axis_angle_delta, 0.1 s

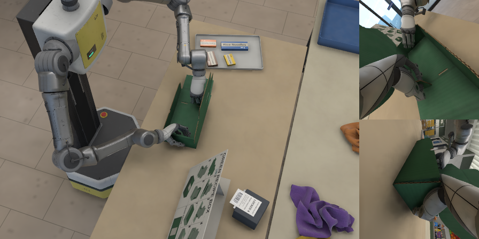R 591 -121 27, 73 8 -68, 4 99 16, 6, tips 15 29 133, 24 48 133, 6 53 133, -11 67 130. L 577 115 37, 18 4 -98, -15 99 2, 0, tips 17 -35 122, 23 -49 121, 7 -49 66, -11 -47 60. Base. Camera 905 -1062 1713, -19 52 -83, 94 35 1

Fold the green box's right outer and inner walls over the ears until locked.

right position: 0.2 -0.1 -1.3; rotation: 0.33 -0.94 0.13 3.5; gripper: 0.0; thumb: 0.0 0.9 -0.2; index: -0.1 -0.4 -0.1; middle: 0.0 -0.1 -0.1; ring: 0.0 0.0 0.0
left position: 0.0 0.0 -0.2; rotation: -0.57 0.80 0.21 0.4; thumb: 0.4 -0.7 -0.2; index: -0.1 0.3 -0.2; middle: 0.0 0.1 0.1; ring: 0.0 0.1 0.0
base: 0.0 0.0 0.0
